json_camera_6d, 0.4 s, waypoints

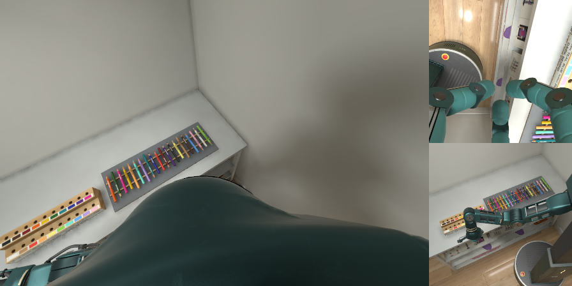R -533 442 460, -2 37 93, -21 -91 35, 15, tips 0 -16 153, 14 8 152, -13 8 152. Base. Head -12 60. Camera 861, 0 -49 -87
{"arm": {"position": [-0.533, 0.442, 0.460], "rotation": [-0.978, 0.186, -0.098, -0.209, -0.911, 0.354], "gripper": 0.015, "thumb": [0.000, -0.016, 0.153], "index": [0.014, 0.008, 0.152], "middle": [-0.013, 0.008, 0.152]}, "base": [0.000, 0.000, 0.000], "head": [-0.210, 1.053]}

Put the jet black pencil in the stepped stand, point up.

{"arm": {"position": [-0.532, 0.443, 0.460], "rotation": [-0.978, 0.186, -0.099, -0.209, -0.912, 0.354], "gripper": 0.015, "thumb": [0.000, -0.016, 0.152], "index": [0.014, 0.008, 0.152], "middle": [-0.013, 0.008, 0.152]}, "base": [0.009, -0.001, -0.259], "head": [-0.210, 1.053]}
